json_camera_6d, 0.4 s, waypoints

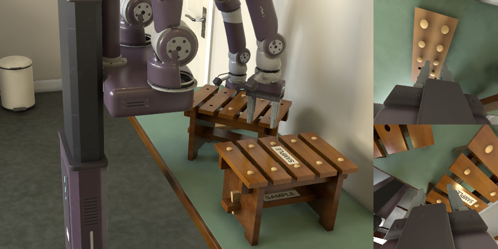R 210 -12 1455, -5 90 43, 91 22 -36, 56. L 179 -51 1980, -5 91 42, 33 41 -85, 30. Base. Camera 842, 5 -91 -42
{"right": {"position": [0.210, -0.012, 1.455], "rotation": [0.416, -0.370, 0.830, 0.908, 0.216, -0.358], "gripper": 0.056}, "left": {"position": [0.179, -0.051, 1.980], "rotation": [0.941, -0.097, 0.323, 0.334, 0.411, -0.848], "gripper": 0.030}, "base": [0.000, 0.000, 0.000]}

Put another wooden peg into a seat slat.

{"right": {"position": [0.210, -0.012, 1.455], "rotation": [0.416, -0.371, 0.830, 0.908, 0.217, -0.358], "gripper": 0.056}, "left": {"position": [0.178, -0.028, 1.990], "rotation": [0.941, -0.098, 0.323, 0.334, 0.412, -0.848], "gripper": 0.030}, "base": [0.000, 0.000, 0.000]}
